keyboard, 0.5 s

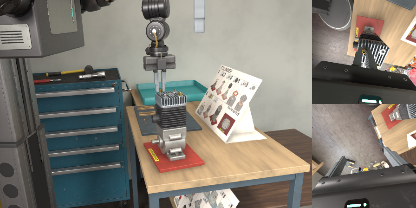R 98 21 679, 0 100 0, 12 0 99, 110. L 7 250 1038, 1 100 0, 98 -1 21, 12. Base. Camera 518, -1 29 96, 100 4 0

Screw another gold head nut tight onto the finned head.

L> e55 x3
